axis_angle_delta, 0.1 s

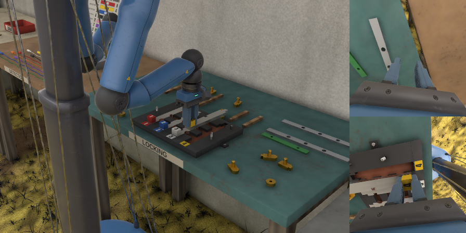R 233 -219 94, -1 1 -100, -100 0 1, 22. L 357 399 91, 0 0 -100, 52 85 0, 37. Base. Camera -714 -1145 769, 61 65 -44, 73 -69 0

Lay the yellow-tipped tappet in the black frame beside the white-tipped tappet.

right position: -1.0 -1.1 -1.7; rotation: -0.60 -0.79 0.12 0.8; gripper: 0.0
left position: 0.0 0.1 -0.1
base: 0.0 0.0 0.0
